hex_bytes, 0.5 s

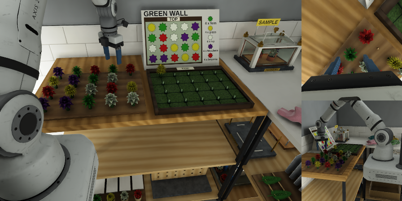R -171 399 813, 1 100 1, 79 0 -62, 68. Base. Camera 499, 1 62 78, 100 -2 0

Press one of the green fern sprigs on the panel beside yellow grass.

7D97C683B800800800625800800800
